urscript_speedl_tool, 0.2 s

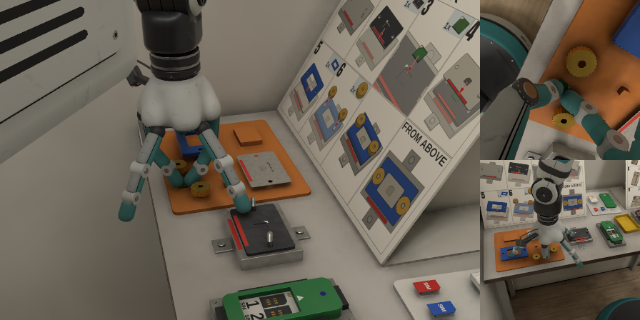R -80 406 663, 0 100 0, 98 0 -20, 74, tips 0 -9 147, 112 -36 130, 4 7 146, -69 95 129, -111 -36 130. Camera 427, -1 50 87, 100 1 0

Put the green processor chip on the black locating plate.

speedl(in_tool([-0.001, -0.003, -0.009, 0.00, 0.00, 0.00]), a=5)
rq_move(160)
set_thumb([0.000, 0.000, 0.000])
set_index([0.000, 0.000, 0.000])
set_middle([0.000, 0.000, 0.000])
set_ring([0.000, 0.000, 0.000])
set_little([0.000, 0.000, 0.000])
